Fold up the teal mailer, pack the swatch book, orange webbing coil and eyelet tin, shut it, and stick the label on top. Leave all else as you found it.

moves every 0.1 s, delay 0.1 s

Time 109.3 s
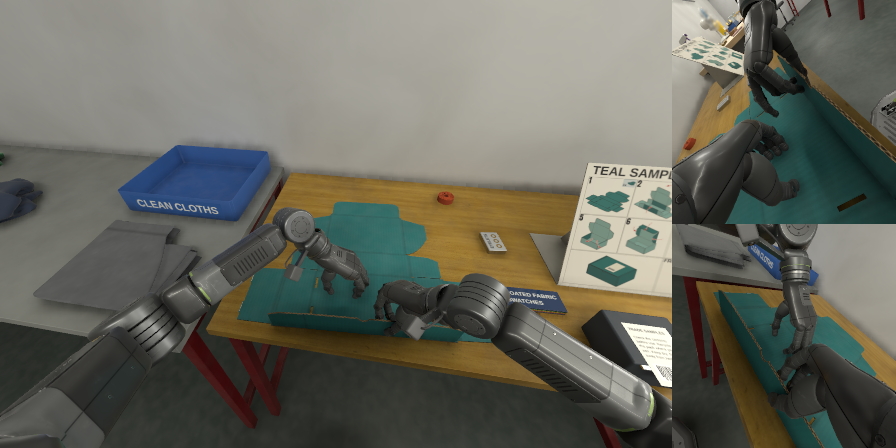C542 R526637323478597492453497588000t521530626i524547620m505536606r487604622l473601604e610607258 L504640347500600500401500510044t514482624i521424625m504424625r488423622l473421609e425603300 E507538

R499502498499499500500l499503499 L483468507501498501500t501500500
L471475513502497503500
L463484518503497503500
L458489522504497504500
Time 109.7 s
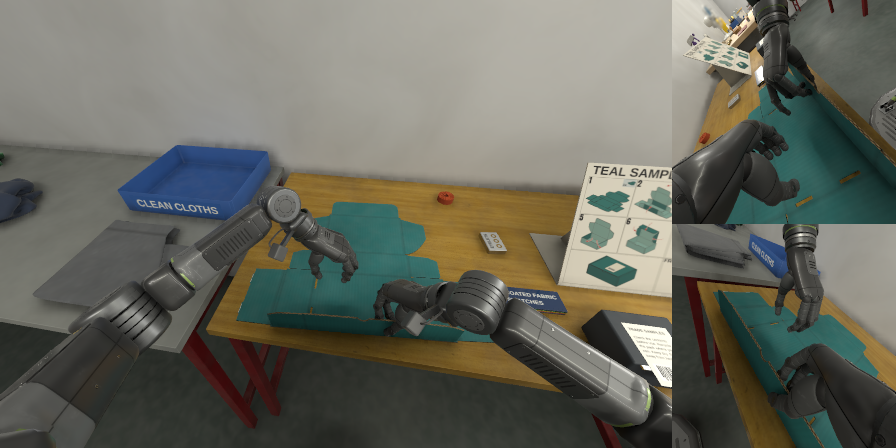C542 R526637323478597492452497588000t521530626i524547620m505536606r487604622l472601604e609607258 L493631352497600503400497507044t515482624i521424625m504424625r488423622l473421609e418597302 E507538

L457493522503496504500
L457492522503496504500
L458492521504496504500
L458492522504496504500
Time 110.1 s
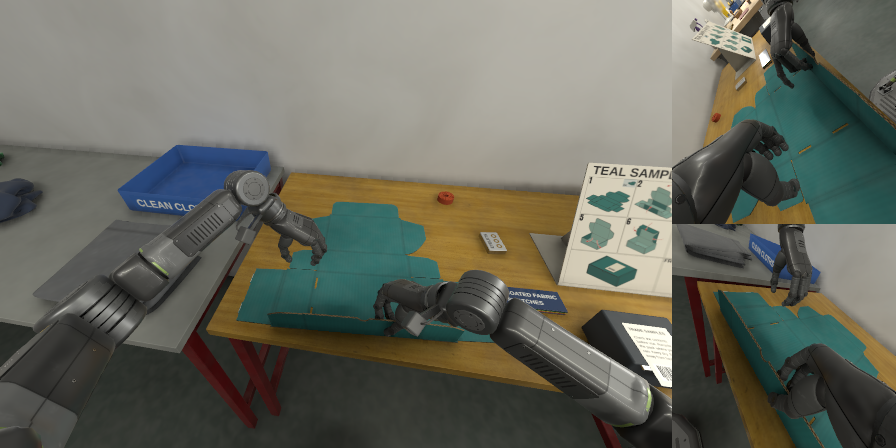C542 R526637323478597492452497588000t521530626i524547620m505536606r487604622l472601604e610607258 L475628362491599508400491501044t515482624i521424625m504424625r488423622l473421609e411592301 E507538

L458492522504496504500
L458492522504497504500
L457492521504497504500
L458492521503496504500
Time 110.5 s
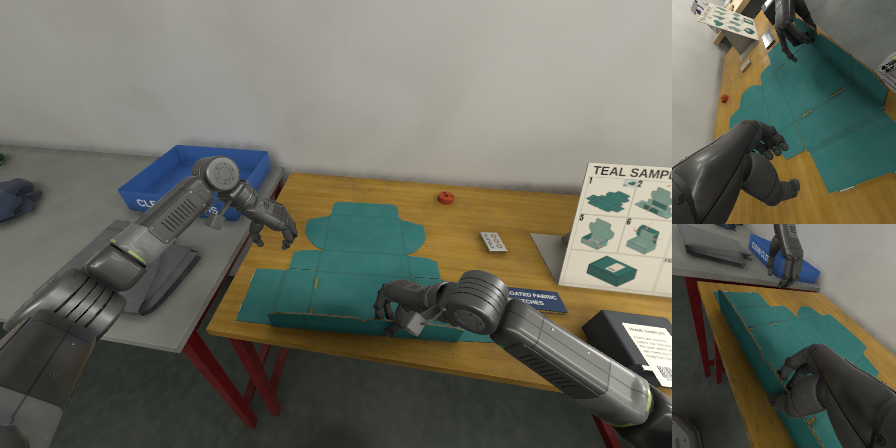C542 R526637323478597492452497588000t521530626i524547620m505536605r487604622l472601604e610607258 L456625372485598512401486495044t515482624i521424625m504424625r488423622l473421609e406588301 E507538

L457491522504496504500
L460492520504496504500e494485503
L476495512
hold
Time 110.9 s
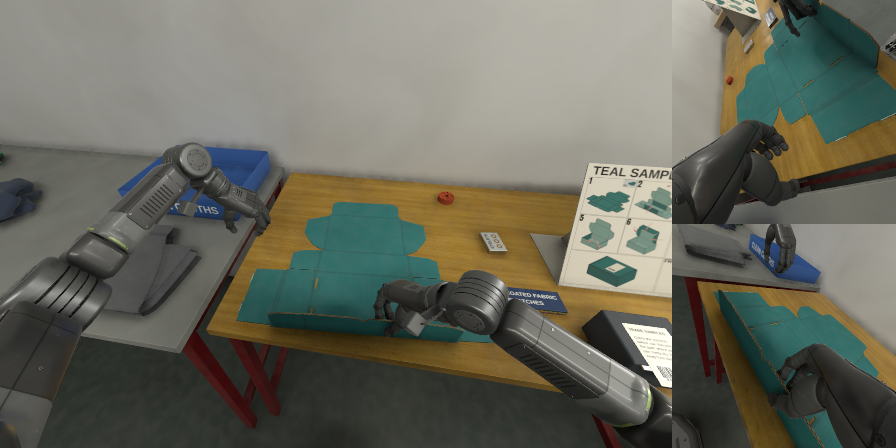C542 R526637323478597492452497588000t521530626i524547620m505536606r487604622l472601604e610607258 L440623381480597516402481489044t515482624i521424625m504424625r488423622l473421609e404583302 E507538

hold
hold
hold
L500499499
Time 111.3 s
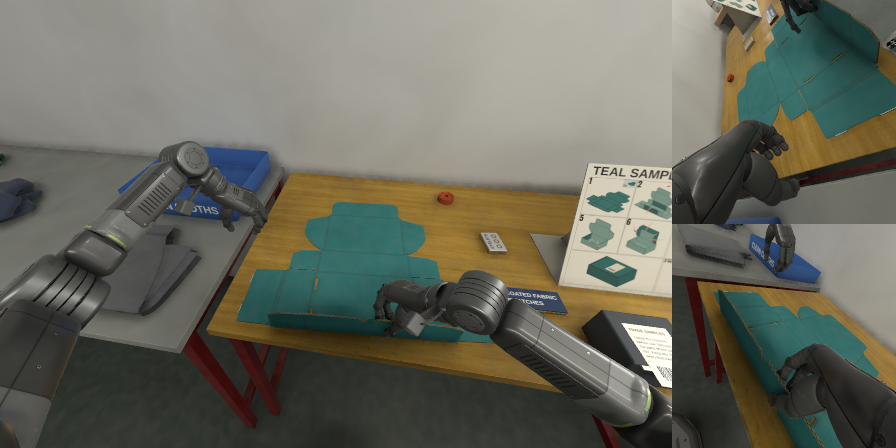C542 R526637323478597492452497588000t521530626i524547620m505536606r487604622l472601604e610607258 L440623381480597516402481489044t515482624i521424625m504424625r488423622l473421609e404583302 E507538

Lt516487500i500486500m500509501r499510501l499513500
Lt516478498i500489501m500515495r499515496l499515500
Lt513466489i501484499m500515495r500515496l500514499
Lt504464483i502484498m501515494r501515495l503513497
Lt501467478i502484497m501513492r502514494l504512496
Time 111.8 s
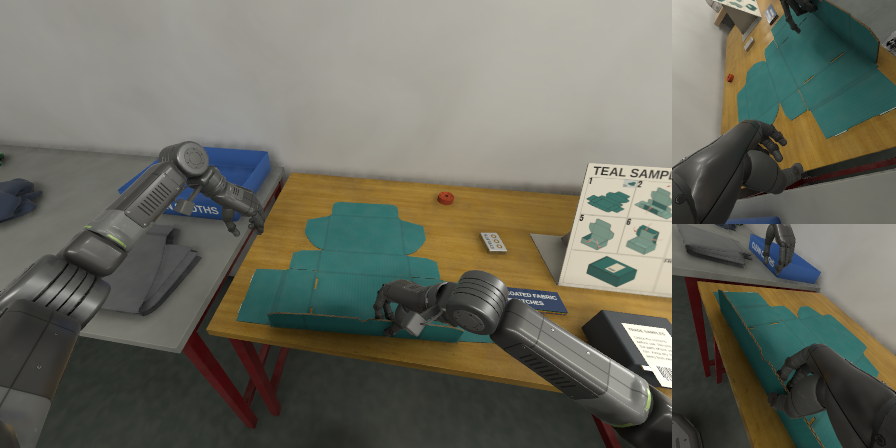C542 R526637323478597492452497588000t521530626i524547620m505536606r487604622l472601604e610607258 L440623381480597516402481489015t531454619i521408625m504439621r487439618l472437609e404583302 E507538

Lt500474478i502484496m500513492r502513493l504512496
Lt500481482i502484494m500512491r502513492l504511495
Li502485493m500511490r501512491l504511494
Li501485492m500510489r501511491l504510493
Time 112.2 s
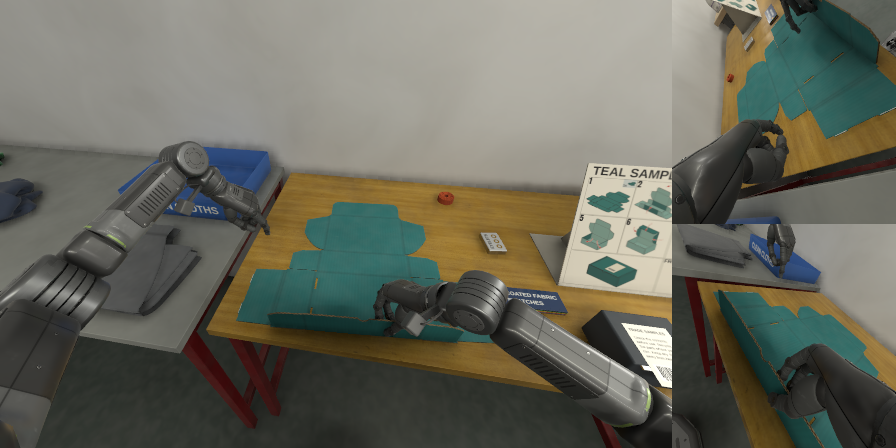C542 R526637323478597492452497588000t521530626i524547620m505536606r487604622l472601604e610607258 L440623381480597516402481489000t531421594i524386619m505456610r490457609l477453603e404583302 E507538

Lt500499500i501486491m500509489r500510490l504510492
Lt500501500i501486491m500508489r502509489l504509492
Lt504501499i501488490m501507488r501508489l506508492
Li501491491m501506488r502507488l508506491
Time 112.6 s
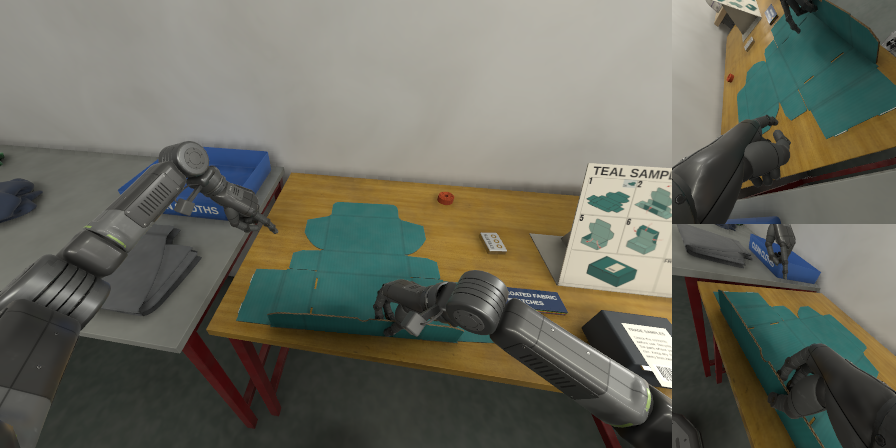C542 R526637323478597492452497588000t521530626i524547620m505536606r487604622l472601604e610607258 L440623381480597516402481489000t532419591i526366607m505468595r491470596l480466593e404583302 E507538

R501503499 L498507502500501500500t501500500m500504491r501506489l506505492
R501505499 L492522507500503500500t496500501i501495495m500501493r500503491l504503493
R501496499 L491532508i501495494m500499494r500501493l504501495
R501479500 L494533505t498500500i501495494m500499495r500500494l503500496
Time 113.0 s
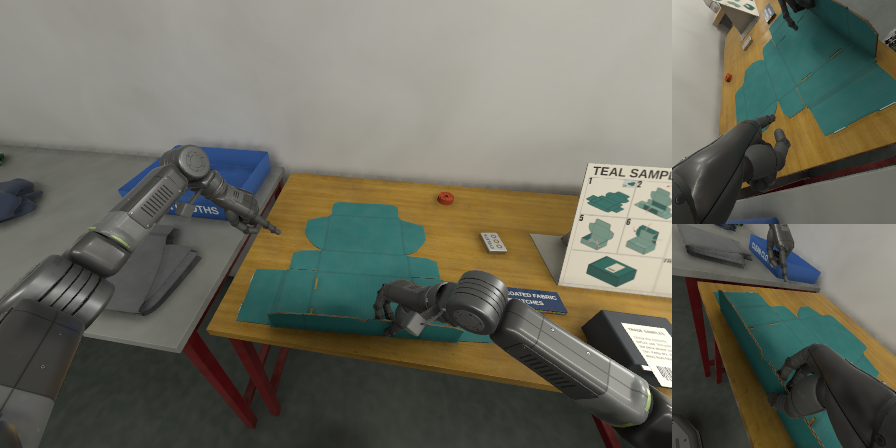C542 R526637323478597492452497588000t521530626i524547620m505536605r487604622l472601604e610607259 L438629383480597516402481492000t532419591i526361602m505472583r492476583l482473584e407585303 E507538

R500462502 L499530501501501501500i500495494m500498495r500499495l503500496
R501457503 L500527499m500498495r499499495l502500496
R501459504 L503525498i500495494m500498496r499499495l502500496
R501460505 L508520498m500498496r499498496l502500496
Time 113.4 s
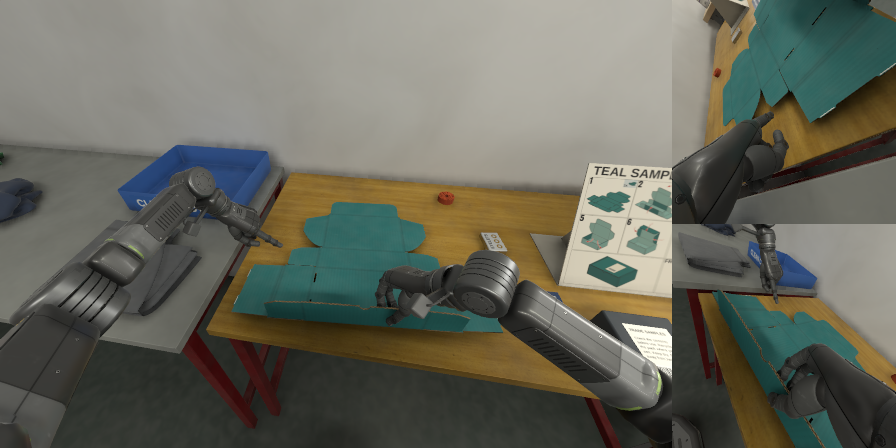C542 R527623324479597491452497588000t521530626i523547620m505536606r487604622l472601604e610601265 L437643384480596517402481492000t531419591i526357598m506470576r492475576l482473579e410589302 E507538

R501470504 L513512498500500500500m500498496r500498496l502499496
R500485502 L518504497m500497496r500498496l502499496
L520499497m500497496r499498496l502499496
L520498497m500497496r499498496l502499496
